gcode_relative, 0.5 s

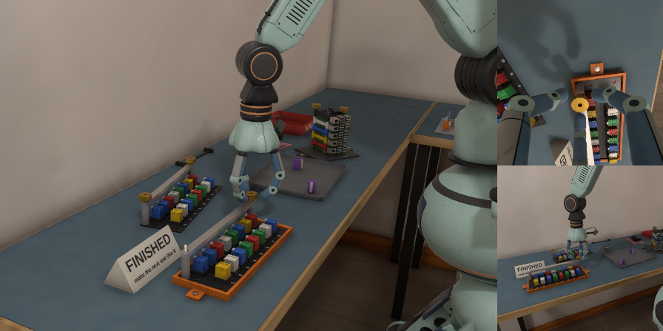R 360 255 75, 0 0 -100, -79 61 0, 37, tips 0 -27 147, 23 13 147, -23 13 146. Base. Camera -42 1105 465, 41 -85 -34, -89 -45 5

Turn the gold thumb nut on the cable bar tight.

G91 G1 X0.0 Y0.0 Z0.0 A-0.3 B0.0 C56.5 S26.2
M100 (thumb) 0.0 6.8 0.9
M100 (index) -5.1 -2.0 0.1
M100 (middle) 3.9 -2.6 -0.2
